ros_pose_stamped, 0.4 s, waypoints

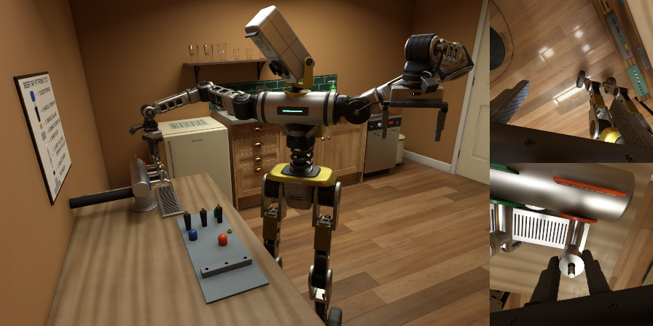R 119 -674 203, 0 0 -100, -34 -94 0, 30. L 331 374 423, 0 0 -100, 0 -100 0, 110. Base. Camera 1198 308 641, -85 -40 -34, -41 91 -5
right_pose: {position: {x: 0.1188, y: -0.6742, z: 0.2034}, orientation: {x: 0.985, y: -0.172, z: 0.002, w: 0.001}}
right_gripper: {position: 0.0305}
left_pose: {position: {x: 0.3307, y: 0.3738, z: 0.4231}, orientation: {x: 1.000, y: 0.000, z: 0.000, w: 0.000}}
left_gripper: {position: 0.1100}
base: {forward: 0.0000, left: 0.0000, turn_left: 0.000}

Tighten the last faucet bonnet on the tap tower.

right_pose: {position: {x: 0.1173, y: -0.6741, z: 0.2034}, orientation: {x: 0.983, y: -0.182, z: 0.002, w: 0.001}}
right_gripper: {position: 0.0455}
left_pose: {position: {x: 0.3305, y: 0.3736, z: 0.4231}, orientation: {x: 1.000, y: 0.000, z: 0.000, w: 0.000}}
base: {forward: 0.0000, left: 0.0001, turn_left: 0.000}
